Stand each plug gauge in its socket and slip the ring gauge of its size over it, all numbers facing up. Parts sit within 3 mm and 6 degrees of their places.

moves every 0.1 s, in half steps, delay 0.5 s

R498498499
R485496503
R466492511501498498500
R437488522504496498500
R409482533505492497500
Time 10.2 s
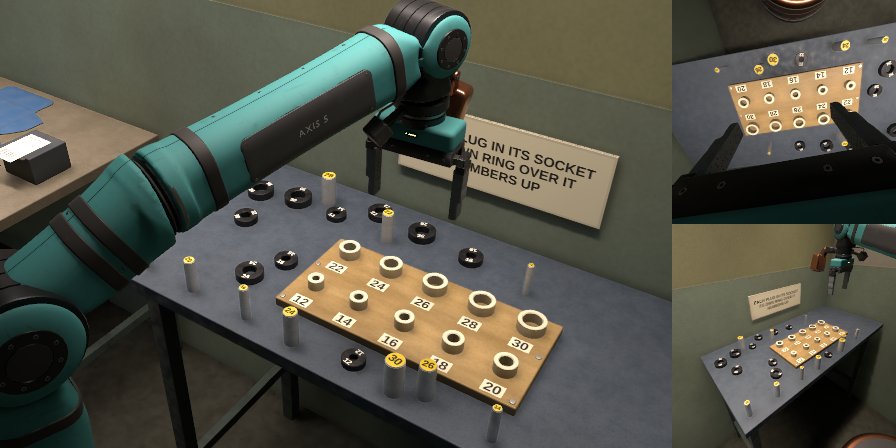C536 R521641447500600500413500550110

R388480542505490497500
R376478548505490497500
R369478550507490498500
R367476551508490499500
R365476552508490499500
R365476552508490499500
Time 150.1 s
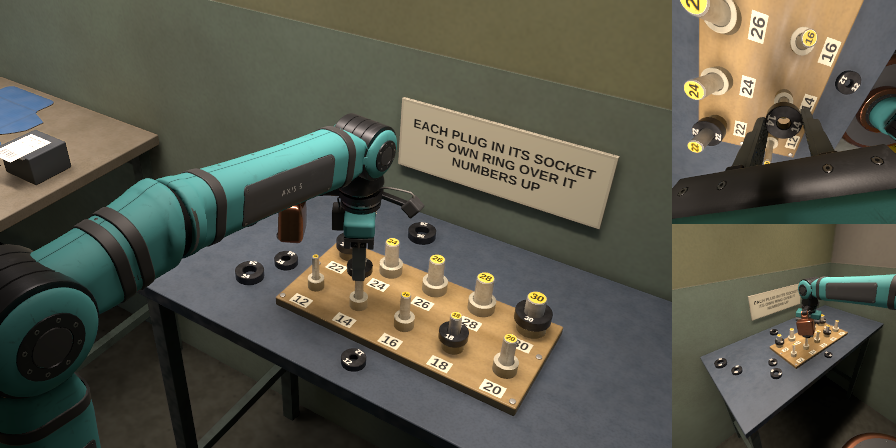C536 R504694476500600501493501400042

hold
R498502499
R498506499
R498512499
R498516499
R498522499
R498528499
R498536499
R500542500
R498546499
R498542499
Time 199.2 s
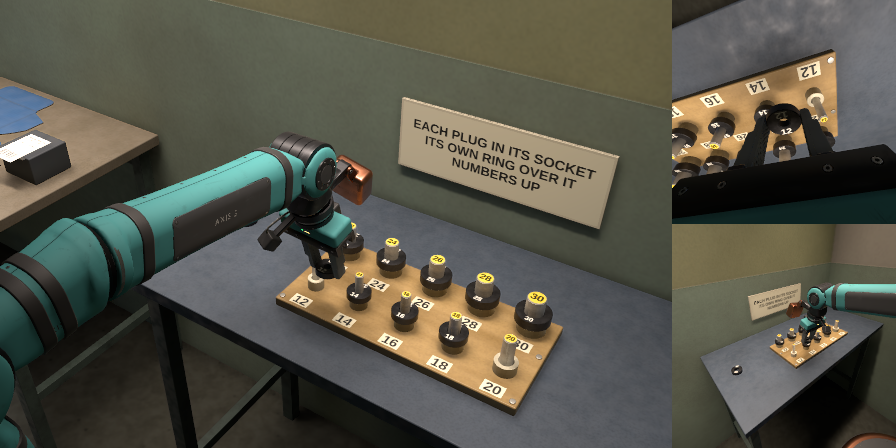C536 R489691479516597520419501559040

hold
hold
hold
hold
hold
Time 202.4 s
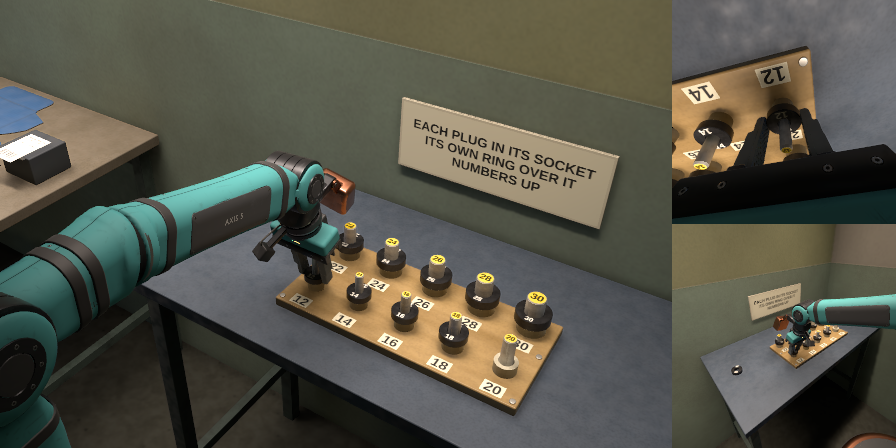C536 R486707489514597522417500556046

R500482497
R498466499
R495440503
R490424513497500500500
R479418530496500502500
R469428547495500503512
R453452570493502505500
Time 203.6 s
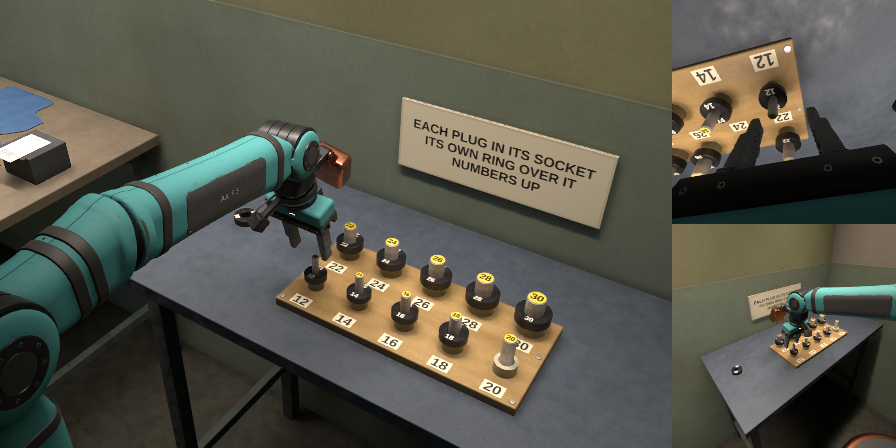C536 R482693494513597520417500556066

R430540605491502508500
R431540604489504507500
R430540603489504507500
R431540601490504510500
R436542595491504508500
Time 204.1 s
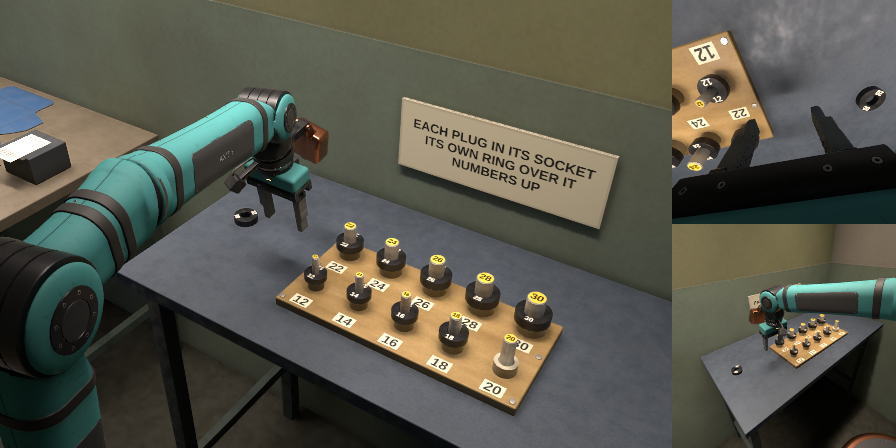C536 R469695515509599512418500558066

R446542582491504508500
R459538559
R475532539
R485518519500500503500
hold
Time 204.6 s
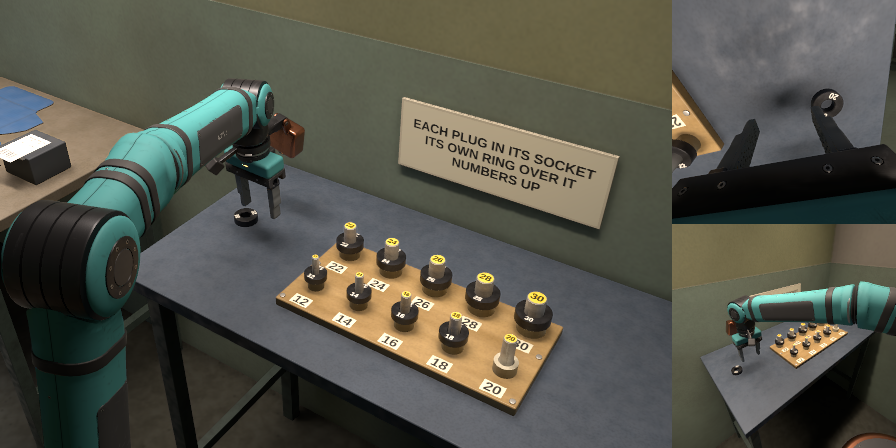C536 R455703537503600504420501560066

hold
hold
hold
hold
hold
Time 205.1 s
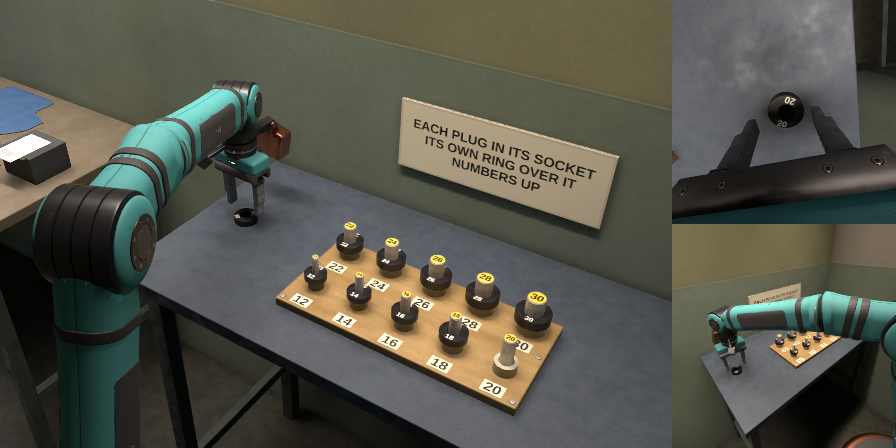C536 R448711548501600500421500561066

R502496497
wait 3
R501508496
R501518496
R501530496
R500534497500500500495
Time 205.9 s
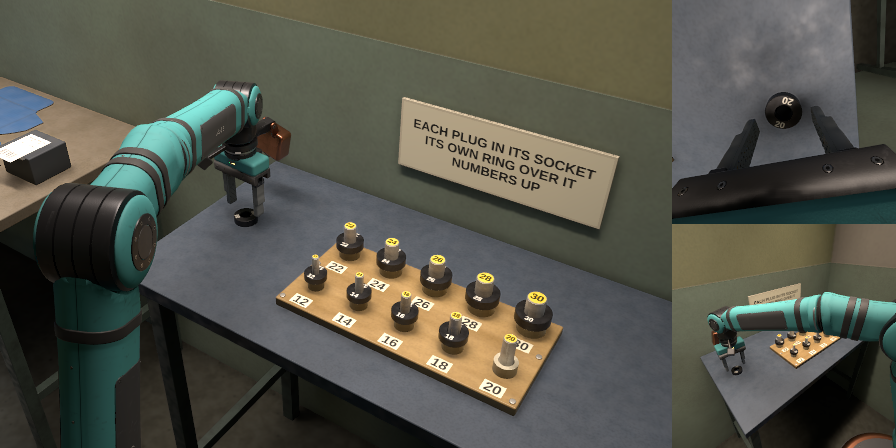C536 R448711548500600500421500561066

R500528497
R500520497500500500495
hold
hold
hold
R501496498500500500495
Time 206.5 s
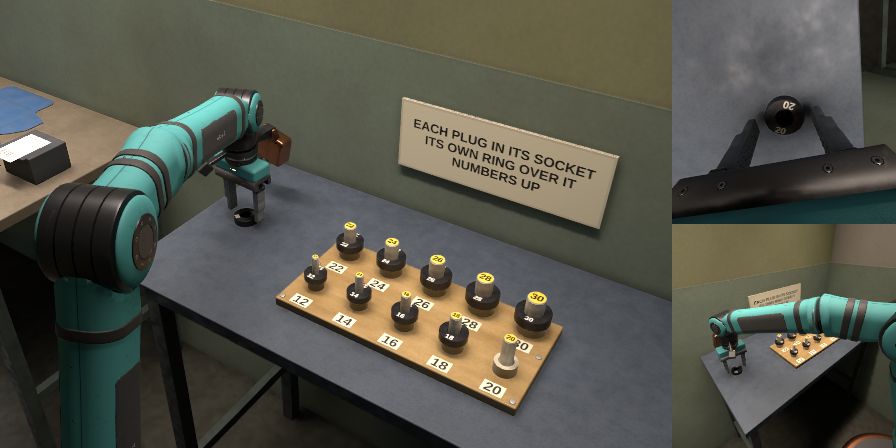C536 R448716548500600500421500561061

hold
R501496498500500500495
hold
R500498497500500500495
hold
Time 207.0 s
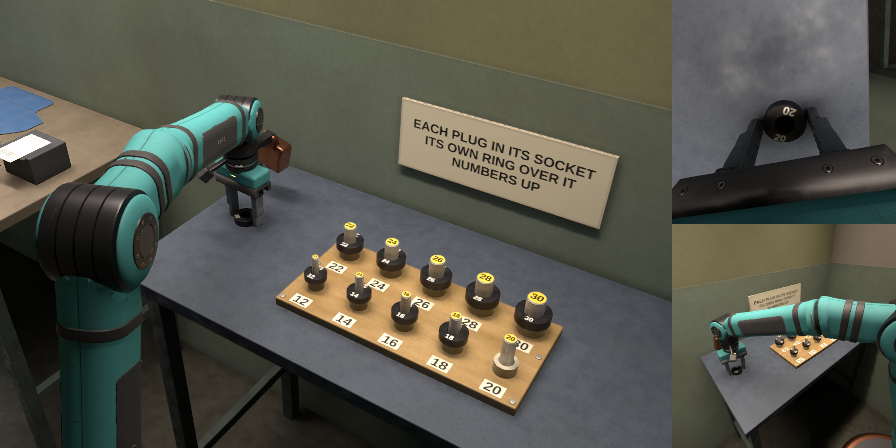C536 R448718548500600500421500561051

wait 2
R505484494
R510468490500498500500
R524446476500496500500
R539434460500494500500
R561428438500492500500
R579430422500488500500
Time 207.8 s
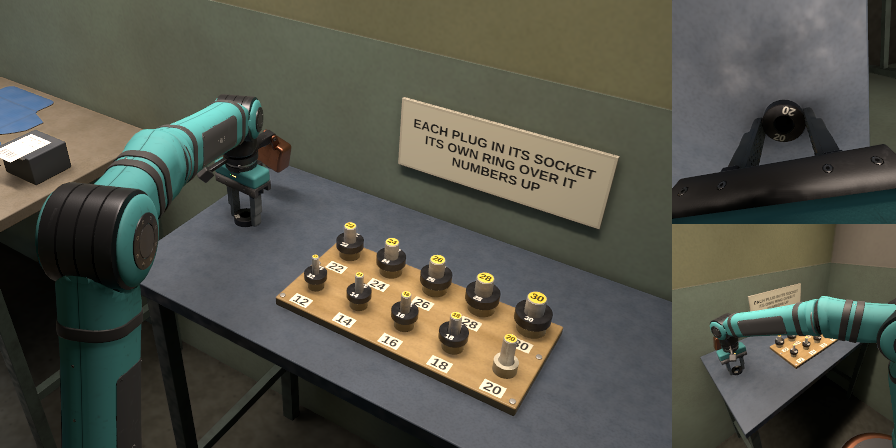C536 R448718548500600500421500561048

R592436412500486500500
R597440406500486500500
R597444406500486500500
R597444406500486500500
R598448404500486500500
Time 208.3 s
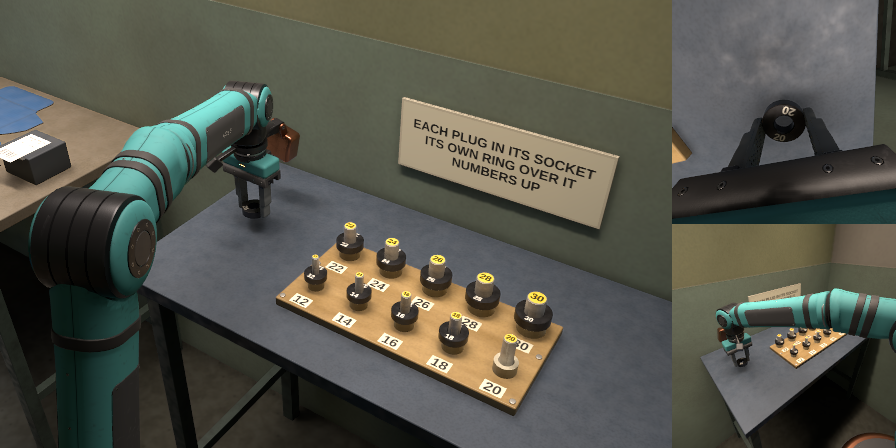C536 R456706539500600500418500557048

R598452404501486498500
R600462401500486497500
R600472401500484497500
R603482400498484499500
R603490400500484500500
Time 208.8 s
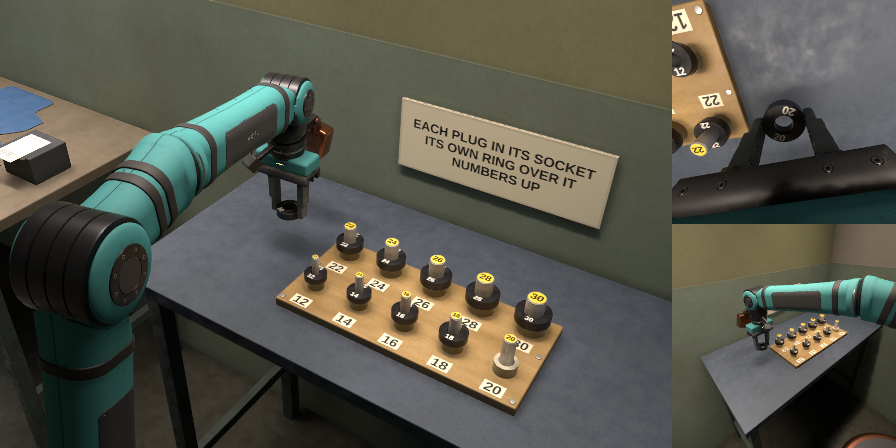C536 R476695520499600500413499548048

R604494399500486500500
R604496399500486500500
R604496399498484499500
R604498399498484499500
R604498399498484499500
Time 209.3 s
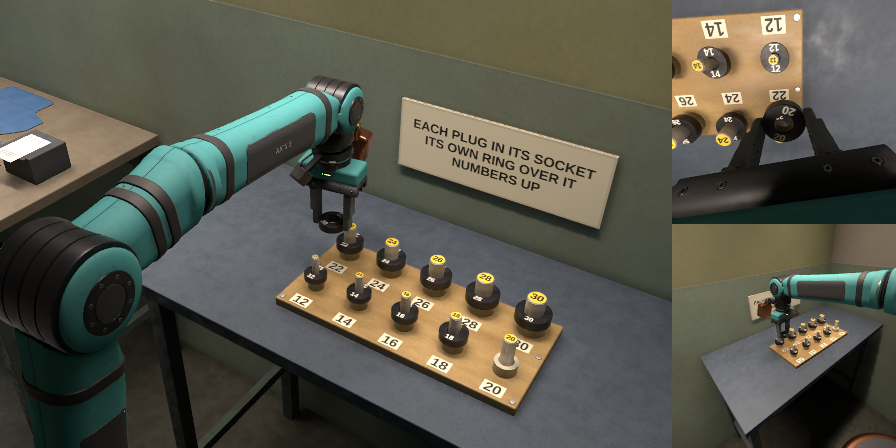C536 R497690500500600500408500539048

R603498398498486499500
R604498399498484499500
R603498400498484499500
R603496400500484497500
R603496400500486497500
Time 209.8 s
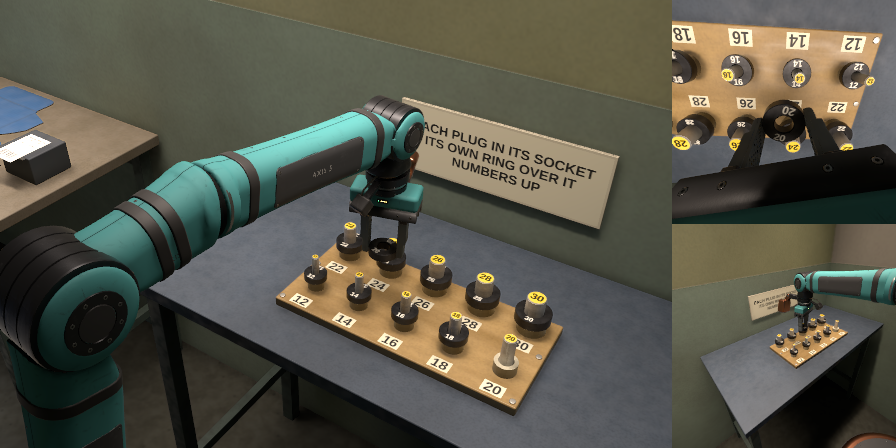C536 R519690479499600500404499528048

R603496398498486499500
R603500400500484500500
R593506410500486500500
R579510422498488499500
R557516443498492499500
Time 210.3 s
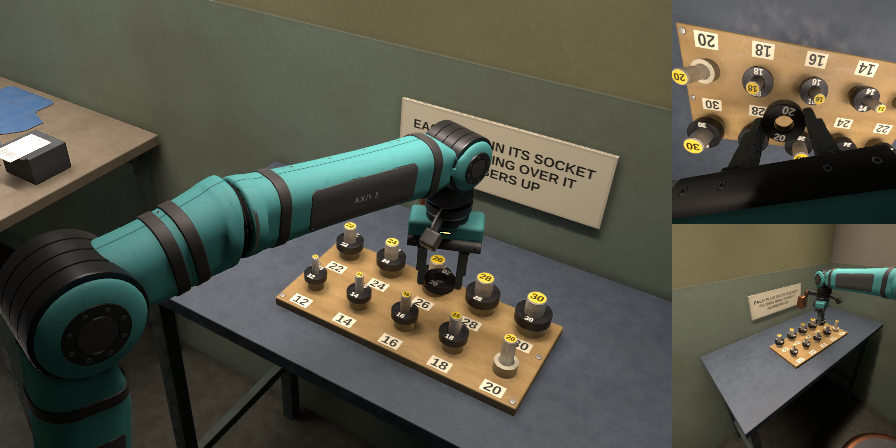C536 R540689459500600500402500517048

R537518463498494499500
R519514482
hold
hold
hold
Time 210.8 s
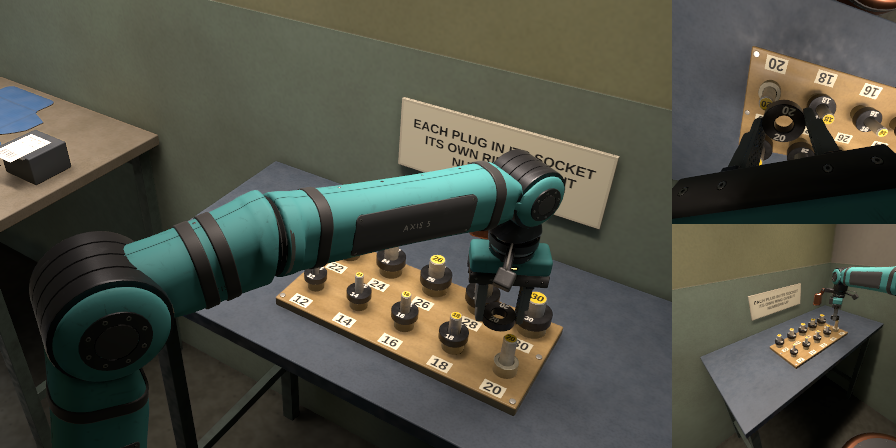C536 R559691441500600500400500508048

hold
hold
R494496501
hold
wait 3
R497500500
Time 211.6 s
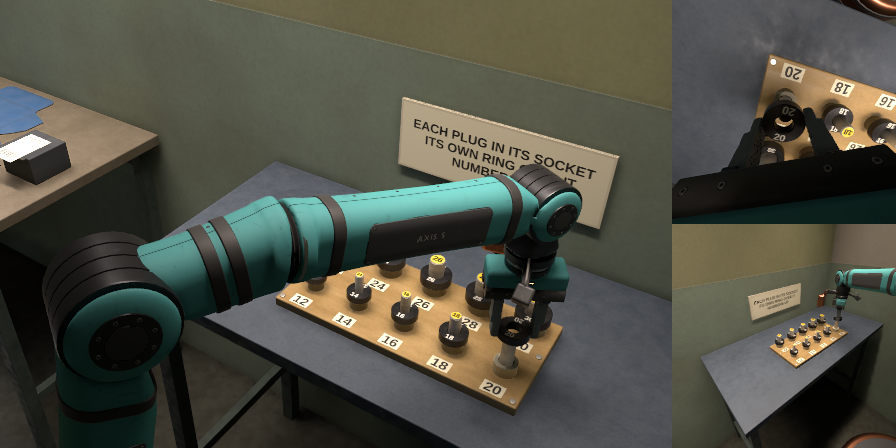C536 R561694438500600500400500507048

R496504502
R496510502
R496516499
R497522498
R497528498
R497536500
R497542500
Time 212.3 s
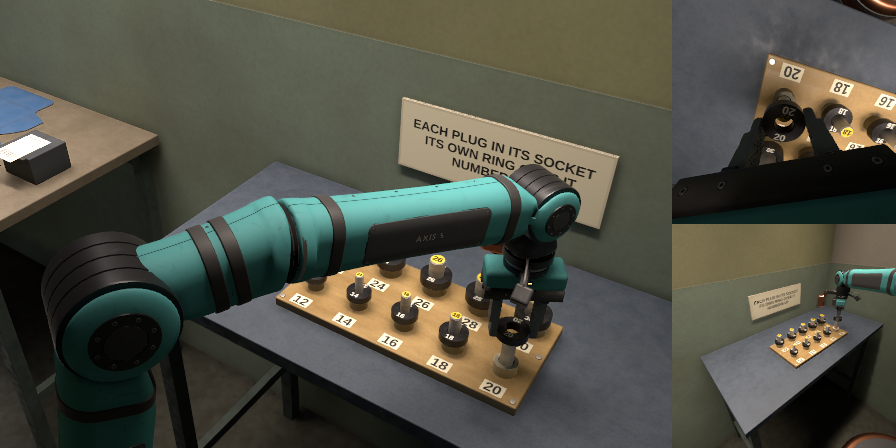C536 R561694439500600500400500507048

R497546500
R498542499
R498532499
R498522499
hold
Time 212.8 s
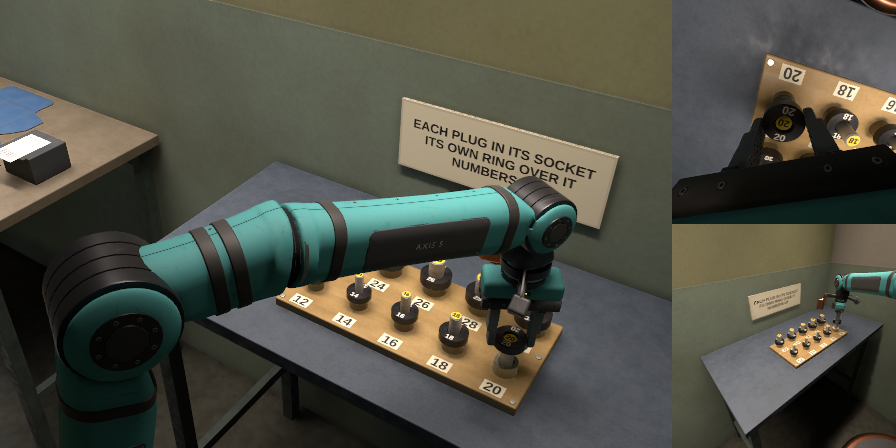C536 R561700439500600500400500507048

hold
R497502500
hold
hold
R497502500500500500514
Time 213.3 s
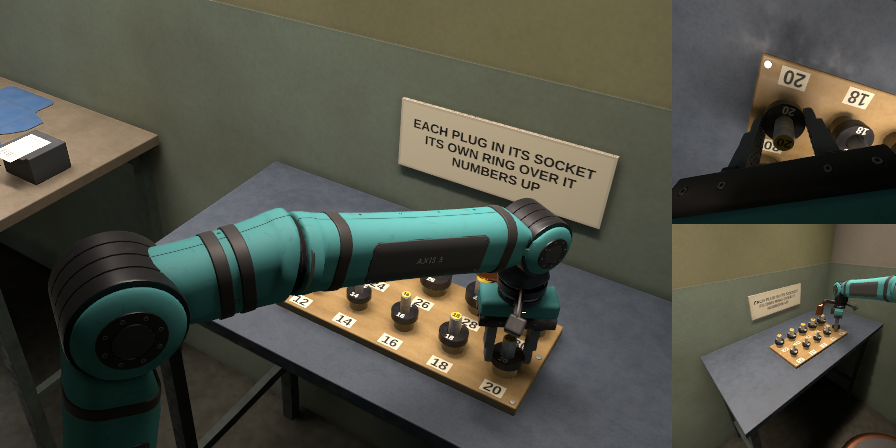C536 R561708439500600500400500507048

hold
hold
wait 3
R498482499
R496464499
R491436498500498500500
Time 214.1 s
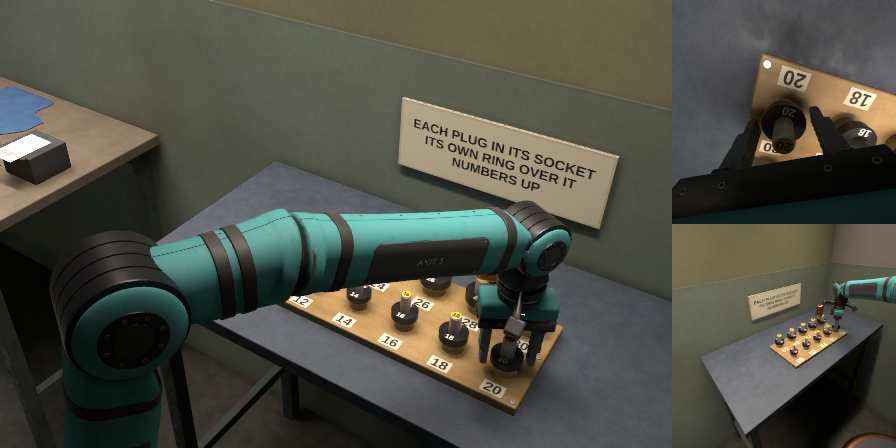C536 R561708439500600500400500507062

R483416499500494500500
R467400500500488500500
R452392500501480498500
R433394501501472498500
R422404502500468500500
R425422502500470500500
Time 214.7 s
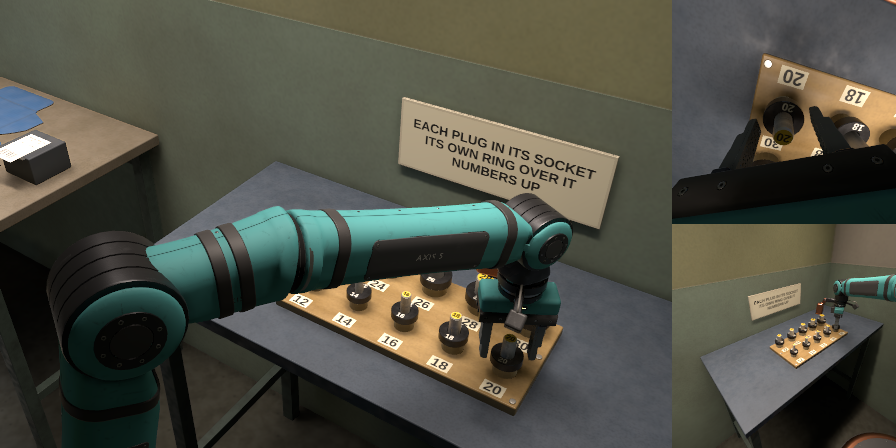C536 R560702439500600500400500507062

R438440502499476502500
R460462499500484500500
hold
hold
hold
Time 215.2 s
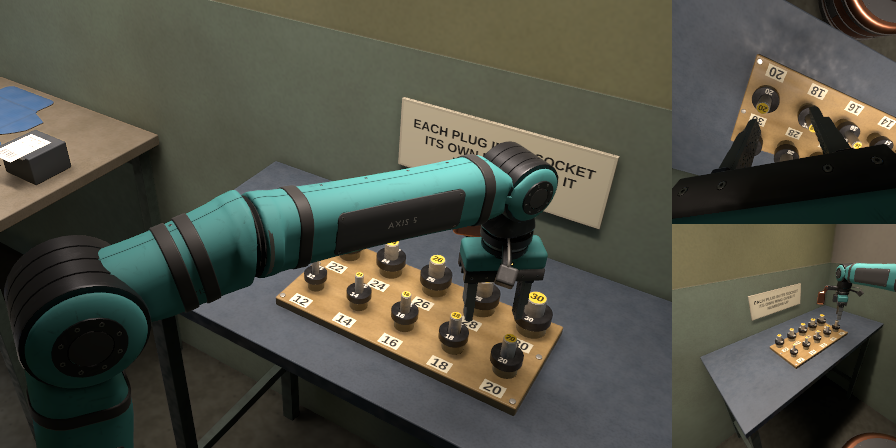C536 R549682439500600500401500490062

hold
hold
hold
R497498500
hold
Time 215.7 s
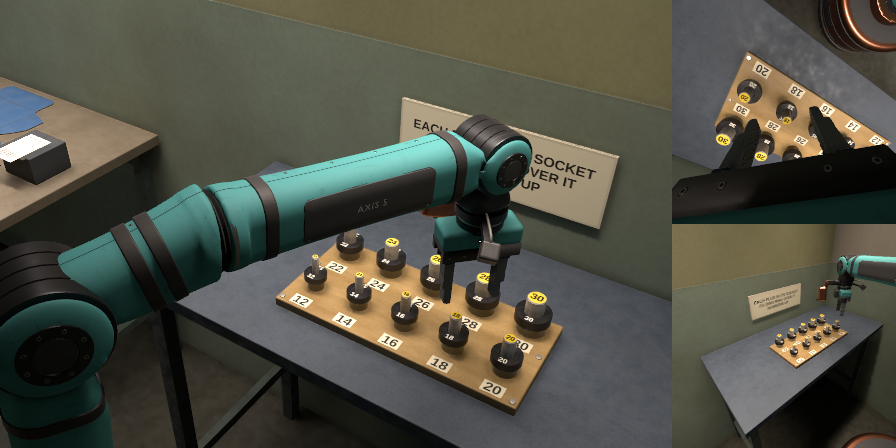C536 R543676439500600500402500481062

hold
hold
hold
hold
hold
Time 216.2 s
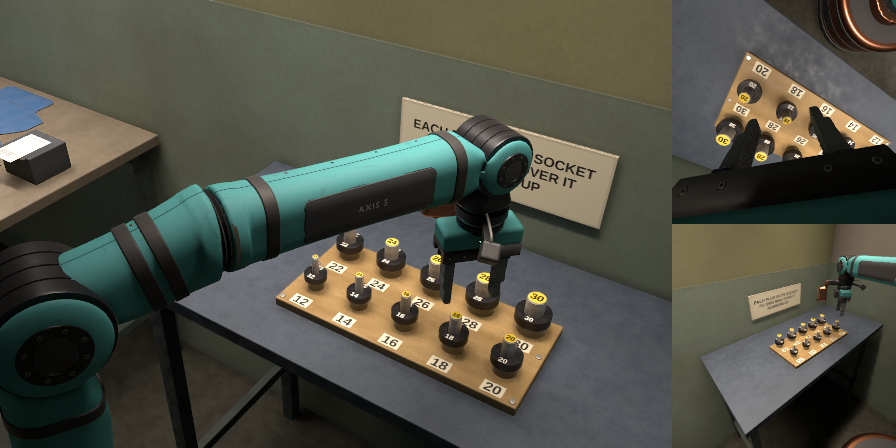C536 R543676439500600500402500481062

hold
hold
hold
hold
hold
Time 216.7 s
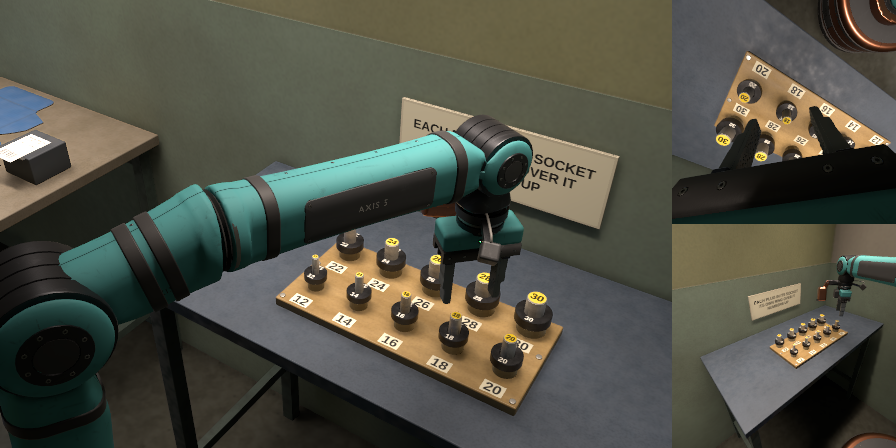C536 R543676439500600500402500481062

done
